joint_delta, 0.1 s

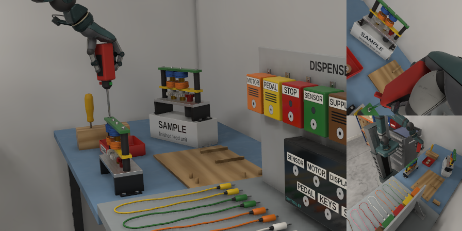R joints -10 -7 119 30 -1, 507 91 1147, 2 0 -100, 98 18 2, 36, tips 11 22 123, 21 71 125, 5 76 125. Torso joints 625. Base. Camera 59 -1483 1320, 38 90 -20, 92 -40 -6

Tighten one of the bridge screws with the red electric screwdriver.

R495504499501468485t513536486i499474492m500483495 B500500500
